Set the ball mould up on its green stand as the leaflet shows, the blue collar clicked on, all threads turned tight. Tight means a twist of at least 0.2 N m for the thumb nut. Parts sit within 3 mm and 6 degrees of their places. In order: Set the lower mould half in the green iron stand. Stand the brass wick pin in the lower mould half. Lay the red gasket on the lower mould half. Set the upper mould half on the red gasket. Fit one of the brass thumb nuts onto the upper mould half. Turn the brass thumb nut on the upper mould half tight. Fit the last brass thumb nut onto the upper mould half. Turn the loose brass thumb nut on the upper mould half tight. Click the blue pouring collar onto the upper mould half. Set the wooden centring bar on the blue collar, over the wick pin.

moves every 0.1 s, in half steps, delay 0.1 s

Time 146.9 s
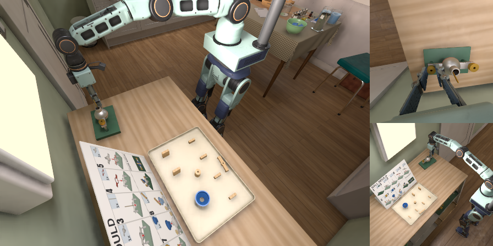C553 R401646392498600500551501414025e478566436

R497498500497612500500
R497498500497612497500
R497498500496612499500
R499498502497612500500
R499498502497612500500
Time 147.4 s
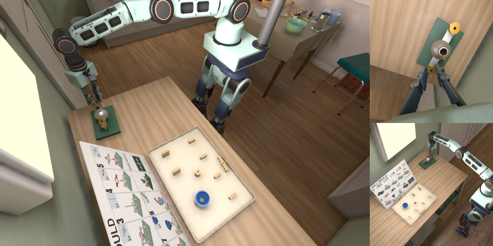C553 R401646392498600500452499412025e479566435

R497498500497614500500e497494503
R497498500497614500500
R499498502497612500500
R499498502497612500500
R499498502498612499500
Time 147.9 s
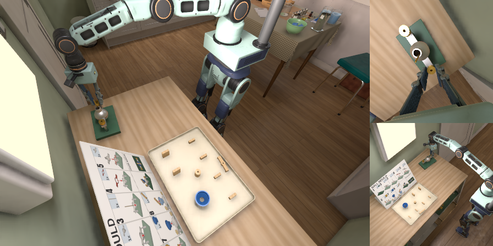C553 R401646392498600499400498497025e479565435

R499498502498612499500
R499498502498606499500
R499498502500566500500
R497498500500524500500
hold
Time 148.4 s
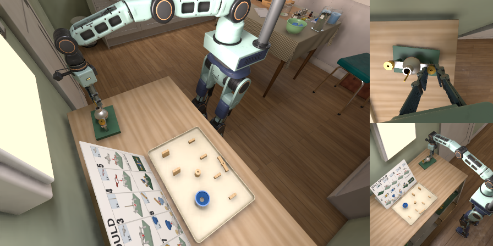C553 R401647392498600500429499571025e479564433

hold
R499498502500494500510
R499498502500484500508
R500498500502448501500
R501500498502410501500
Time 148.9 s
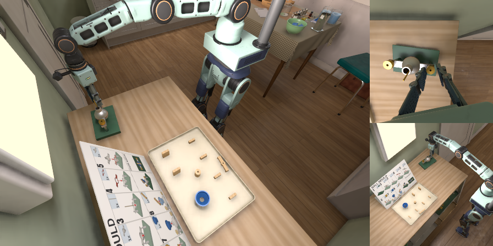C553 R401646393498600500423498564033e479565434

R500500497502392501500
R500500500502388501500
R500500500502386501500
R500498500502388501500
R500500500503388500500
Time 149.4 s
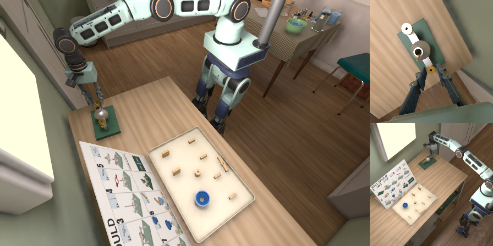C553 R401646392497600499405497469033e479564434

R500500500503390500500
R500502500502388501500
R502502501502388501500
R503500500502388501500
R500500500502388501500
